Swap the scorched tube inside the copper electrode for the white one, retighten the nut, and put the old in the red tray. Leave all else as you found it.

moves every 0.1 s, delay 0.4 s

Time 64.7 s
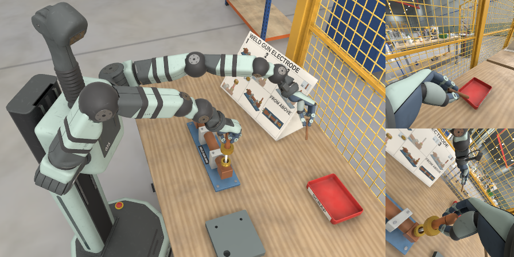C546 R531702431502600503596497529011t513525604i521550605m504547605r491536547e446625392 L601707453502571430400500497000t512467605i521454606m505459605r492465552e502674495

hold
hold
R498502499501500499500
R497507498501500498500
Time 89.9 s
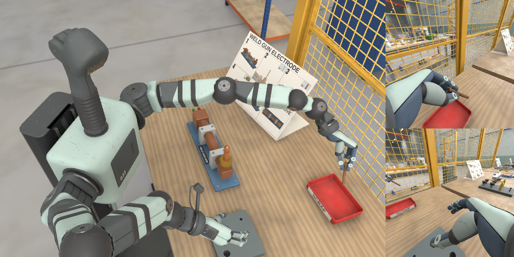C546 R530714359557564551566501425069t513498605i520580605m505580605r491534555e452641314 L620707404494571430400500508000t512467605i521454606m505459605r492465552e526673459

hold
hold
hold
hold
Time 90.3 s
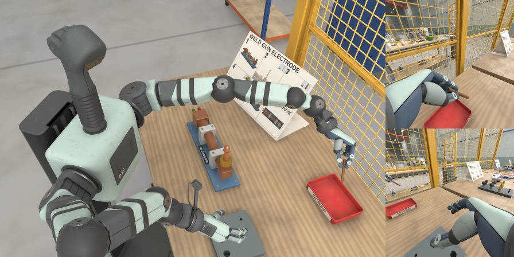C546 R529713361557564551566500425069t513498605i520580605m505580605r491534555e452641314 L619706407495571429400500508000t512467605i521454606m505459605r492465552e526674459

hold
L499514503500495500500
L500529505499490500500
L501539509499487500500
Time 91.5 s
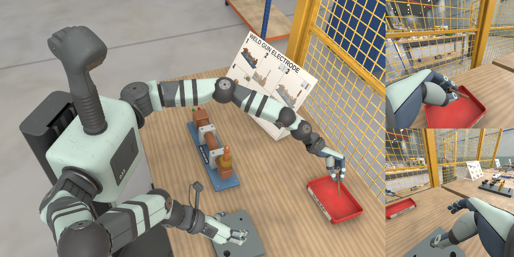C546 R530713360557564551566500425069t513498605i520580605m505580605r491534555e452641313 L622732411516569430402500478000t512467605i521454606m505459605r492465552e527684469

L498518501500498500500
L498513500500498500500
L498510500
L498506501
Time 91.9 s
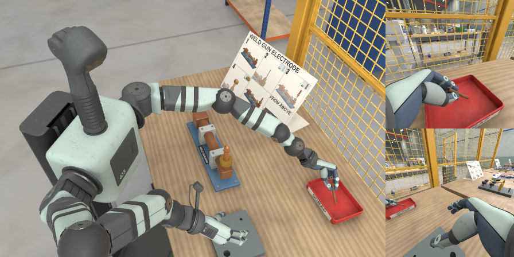C546 R530713360557564551566500425069t513498605i520580605m505580605r491534555e452641314 L624749413526568432406500465000t512467605i521454606m505459605r492465552e527693466

hold
hold
hold
hold
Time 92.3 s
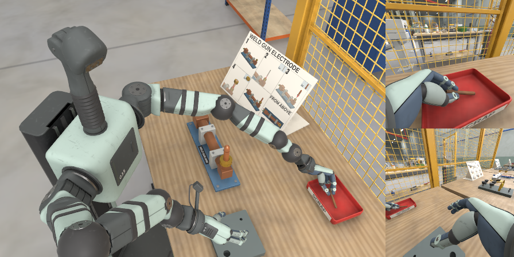C546 R530713360557564551566500425069t513498605i520580605m505580605r491534555e452641314 L624756413528568432407500462000t513468605i521454606m505459605r492465552e526698464

hold
L497498499
hold
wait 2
Lt500497499i499503499
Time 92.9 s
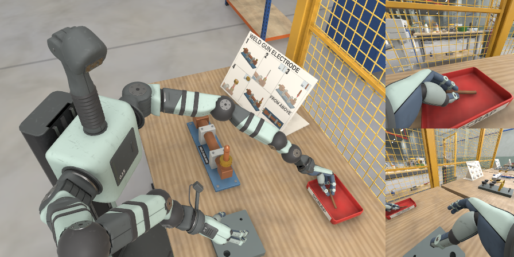C546 R530713360557564551566500425069t513498605i520580605m505580605r491534555e452641313 L624756413528568432407500462000t513468605i521454606m505458605r492465552e526698463

Lt499500500i500501500m500501500
Lt500501500i500499500m500499500
hold
Lt501501500i500499500m500498500
Lt500501500i500499500m500498500
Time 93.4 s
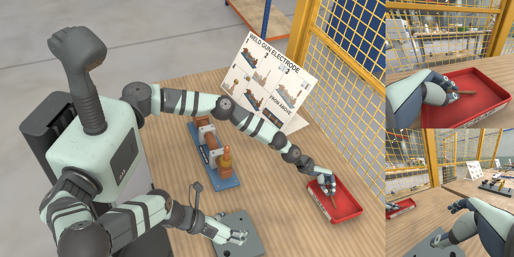C546 R530713360557564551566500425069t513498605i520580605m505580605r491534555e452641313 L623756413528568432407500462000t513468605i521454606m505458605r492465552e526698464

Lt500505500i500495499m500493500
Lt500507500i499493499m500489500r500501502
Lt500510499i499491499m500487500r500501503
Lt500511500i499490500m500488500
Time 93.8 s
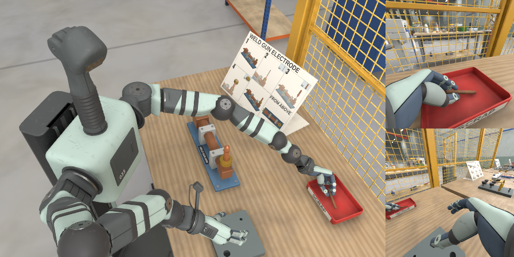C546 R530713360557564551566500425069t513498605i520580605m505580605r491534555e452641313 L623756413527568432407500462002t513469605i521452606m505457605r492465552e526698464

Lt500511500i499490500m500489500
Lt500508500i500492500m500491500r500500501
hold
Li500498500
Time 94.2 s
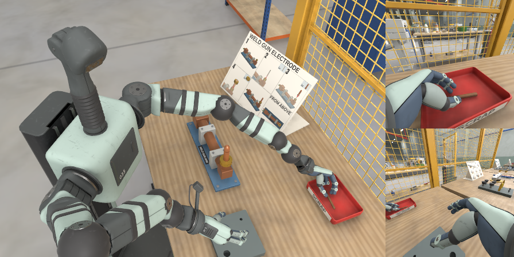C546 R530713360557564551566500425069t513498605i520580605m505580605r491534555e452641314 L623756413527568432407500462020t513477605i520444605m505445605r492466554e526698464

hold
hold
L497493502
L496484505
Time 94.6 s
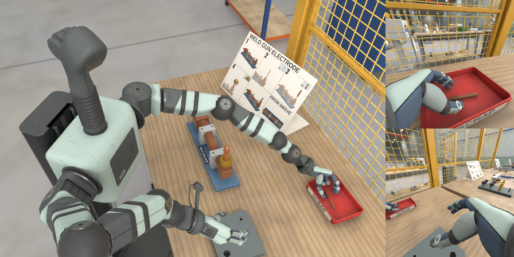C546 R530713360557564551566500425069t513498605i520580605m505580605r491534555e452641314 L623756413527568432407500462040t513487605i520435605m505434605r492466555e526698464

L494474508
L491467509e499481524
L486462510e498477528
L481459512e495473531
L477460512e492473531
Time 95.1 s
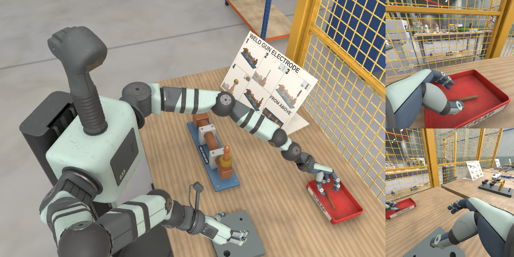C546 R530713360557564551566500425069t513498605i520580605m505580605r491534555e452641314 L623752414528568432407500462040t513487604i520434605m505434605r492466555e526696466

L475462511e490480530
L476467510e490483525
L480471508
L486480505
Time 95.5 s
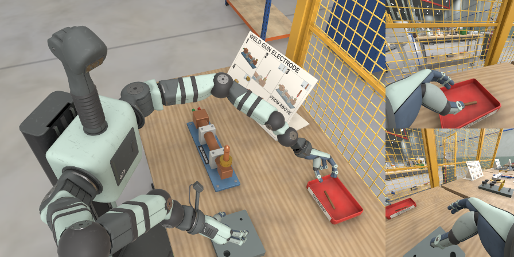C546 R530713360557564551566500425069t513498605i520580605m505580605r491534555e452641313 L617736419528568432407500462040t513487604i520434605m505434605r492466555e525685479

L493490502
hold
hold
hold
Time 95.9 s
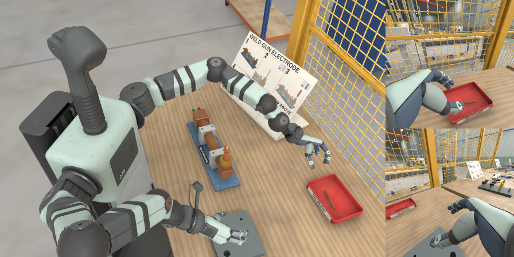C546 R530713360557564551566500425069t513498605i520580605m505580605r491534555e452641313 L608723422528568432407500462040t513487604i520434605m505434605r492466555e520677491

hold
L498499500
hold
hold
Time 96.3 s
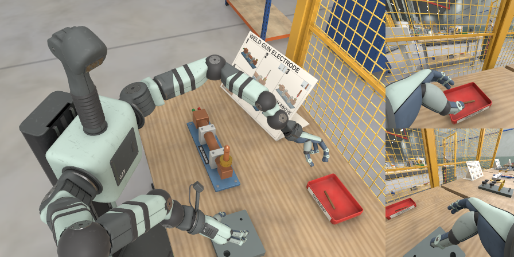C546 R530713360557564551566500425069t513498605i520580605m505580605r491534555e452641313 L608722423528568432407500462040t513487604i520434605m505434605r492466555e520676492

hold
hold
hold
hold
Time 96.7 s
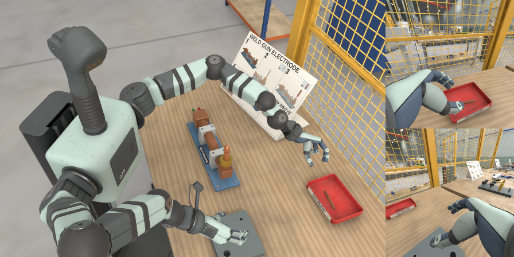C546 R530713360557564551566500425069t513498605i520580605m505580605r491534555e452641313 L607722423527568432407500462040t513487604i520434605m505434605r492466555e520676492

hold
hold
hold
hold
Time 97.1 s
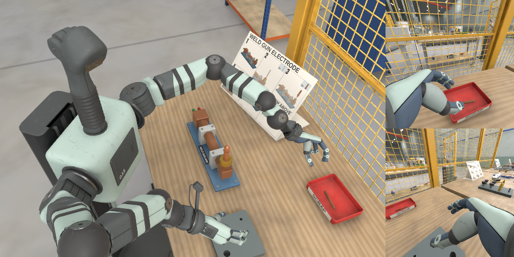C546 R530713360557564551566500425069t513498605i520580605m505580605r491534555e452641313 L607722423527568432407500462040t513487604i520434605m505434605r492466555e520676492

done
